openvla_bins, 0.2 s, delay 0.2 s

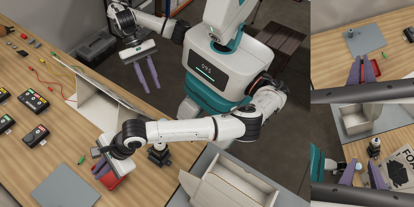R -11 -61 888, 36 89 29, -89 42 -18, 34. L -185 226 759, -51 58 63, -55 -79 27, 8. Base. Camera 919, 0 -60 -80

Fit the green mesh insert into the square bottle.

129 128 125 123 127 128 67 147 109 123 153 122 116 0 128 128 128
